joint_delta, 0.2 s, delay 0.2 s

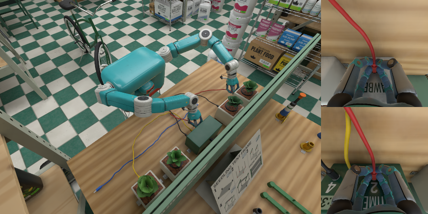R joints 113 16 -98 71 93 -69 37, 551 43 874, 37 -3 -93, 70 66 26, 11, tips 0 -12 122, 9 0 122, 0 13 122, -16 0 123. L joints 100 83 -107 86 104 -50 -29, 580 466 874, 39 -4 -92, -60 75 -28, 11, tips 0 10 122, 11 0 123, 0 -15 123, -14 0 123. Torso joints 324. Base. Camera 770 -479 1791, -43 41 -80, 72 69 -3

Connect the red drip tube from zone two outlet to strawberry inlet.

R500500501501502499501525t500487502i516500502m500511501r491500500 L499500499500502497498524t500514501i514500501m500489500r488500500 B500500500
